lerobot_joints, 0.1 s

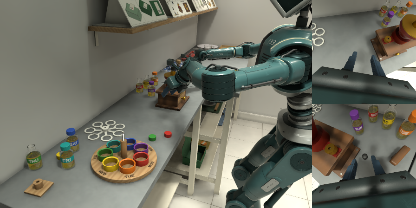R joints 57 54 -66 96 -105 47 -5, 572 -211 67, 50 45 -74, 66 -75 -1, 42. L joints 87 53 -95 119 -125 53 47, 512 135 133, 58 -32 -75, -50 -87 -1, 41. Torso joints 419. Base. Camera 167 1106 547, 35 -84 -42, -92 -39 1
{"right_j1.pos": 57.1, "right_j2.pos": 54.5, "right_j3.pos": -65.5, "right_j4.pos": 95.7, "right_j5.pos": -104.7, "right_j6.pos": 46.6, "right_j7.pos": -5.4, "right_grip.pos": 38, "left_j1.pos": 87.2, "left_j2.pos": 53.2, "left_j3.pos": -95.4, "left_j4.pos": 118.6, "left_j5.pos": -124.7, "left_j6.pos": 52.9, "left_j7.pos": 47.3, "left_grip.pos": 38, "t1.pos": 419.0, "forward.pos": 0.0, "left.pos": 0.0, "turn_left.pos": 0.0}

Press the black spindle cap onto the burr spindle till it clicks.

{"right_j1.pos": 56.7, "right_j2.pos": 53.5, "right_j3.pos": -65.7, "right_j4.pos": 94.0, "right_j5.pos": -103.5, "right_j6.pos": 45.7, "right_j7.pos": -8.2, "right_grip.pos": 38, "left_j1.pos": 87.2, "left_j2.pos": 53.2, "left_j3.pos": -95.4, "left_j4.pos": 118.6, "left_j5.pos": -124.7, "left_j6.pos": 52.9, "left_j7.pos": 47.3, "left_grip.pos": 38, "t1.pos": 419.0, "forward.pos": 0.1, "left.pos": 0.1, "turn_left.pos": 0.0}
